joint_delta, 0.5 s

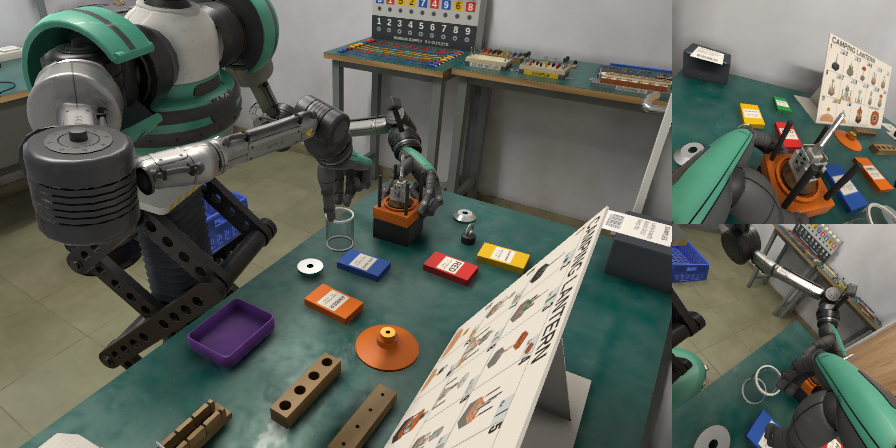R joints 93 56 -93 127 97 -51 -22, 357 -38 116, -1 1 -100, 2 100 1, 42, tips 15 18 124, 24 75 125, 6 75 126, -10 40 66, -22 39 59. L joints 7 26 -3 110 80 -66 11, 446 103 60, -23 -82 -53, -96 28 0, 70, tips 15 -5 125, 23 -90 127, 6 -90 124, -10 -43 56, -22 -42 51. Torso joints 236. Base. Camera 615 -797 561, -28 81 -52, 95 32 -1

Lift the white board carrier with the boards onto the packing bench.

R591334554373523446656498t500501500i500499500m500499500r500500500l501500500 L500500500497501500498485t501475498i499512500m500512499r500501500l501501501 T501 B500500500
